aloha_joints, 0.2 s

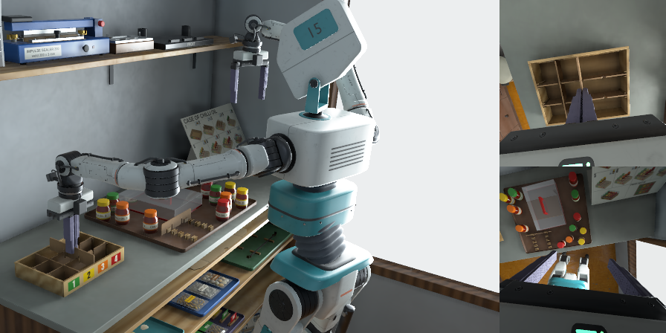R joints 147 8 -122 66 -32 99 -134, 436 -63 1278, 0 0 -100, 0 -100 0, 128. L joints 58 86 -63 71 89 -83 3, 379 651 917, 3 1 -100, 32 -95 0, 2. Torso joints 391. Base. Camera -920 1262 1679, 67 -67 -33, -69 -72 8
[1.019, 1.495, -1.099, 1.231, 1.560, -1.456, 0.057, 0.02, 2.572, 0.141, -2.129, 1.159, -0.555, 1.735, -2.334, 1.00, 0.391, 0.000, 0.000, 0.000]

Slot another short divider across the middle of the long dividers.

[1.015, 1.459, -1.104, 1.186, 1.548, -1.465, 0.044, 0.00, 2.573, 0.142, -2.129, 1.160, -0.555, 1.735, -2.334, 1.00, 0.391, 0.000, 0.000, 0.000]
